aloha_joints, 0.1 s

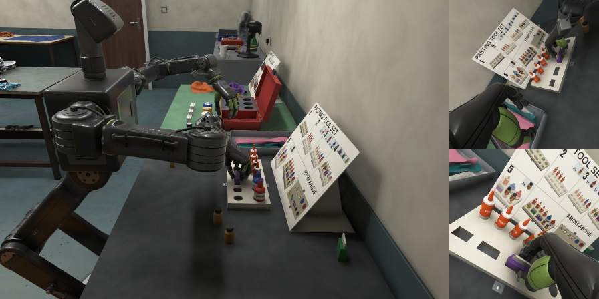R joints 88 15 -101 108 48 -85 102, 452 27 51, -1 2 -100, 100 -3 -1, 15, tips 15 32 124, 24 62 125, 6 62 125, -10 43 56, -22 41 51. L joints 59 83 -46 119 96 -66 -4, 411 310 174, 1 0 -100, -78 63 -1, 43, tips 15 -17 124, 23 -76 126, 7 -76 126, -10 -40 66, -21 -39 60. Torso joints 359. Base. Camera 377 -928 620, 3 90 -44, 100 -2 2
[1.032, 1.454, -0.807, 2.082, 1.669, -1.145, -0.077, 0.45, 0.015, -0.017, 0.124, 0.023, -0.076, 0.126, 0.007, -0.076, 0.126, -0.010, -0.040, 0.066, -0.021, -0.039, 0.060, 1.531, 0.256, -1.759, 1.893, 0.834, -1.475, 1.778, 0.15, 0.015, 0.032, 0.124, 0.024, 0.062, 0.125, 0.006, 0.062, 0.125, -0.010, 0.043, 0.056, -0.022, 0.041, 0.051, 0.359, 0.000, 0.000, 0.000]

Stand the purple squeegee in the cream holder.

[1.032, 1.455, -0.807, 2.082, 1.669, -1.145, -0.077, 0.46, 0.015, -0.017, 0.124, 0.023, -0.076, 0.126, 0.007, -0.076, 0.126, -0.010, -0.040, 0.066, -0.021, -0.039, 0.060, 1.529, 0.255, -1.760, 1.893, 0.833, -1.474, 1.779, 0.21, 0.015, 0.029, 0.124, 0.024, 0.066, 0.125, 0.006, 0.066, 0.125, -0.010, 0.043, 0.056, -0.021, 0.041, 0.052, 0.359, 0.000, 0.000, 0.000]
